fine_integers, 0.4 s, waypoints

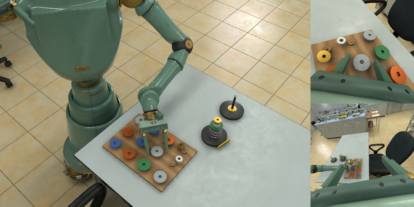R 411 -130 580, 59 65 -48, 75 -66 4, 110. L 508 260 38, 75 3 -66, 4 -100 0, 67. Base. Camera 1210 119 1106, -66 12 -74, 19 98 0
41132,-13043,58044,-21884,-10189,-13147,11000,50805,25976,3781,-28454,-545,-12954,6678,0,0,0

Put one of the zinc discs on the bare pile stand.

41132,-13036,58042,-21881,-10189,-13147,11000,50981,26012,3358,-28464,-537,-12933,6677,23,-10,-6
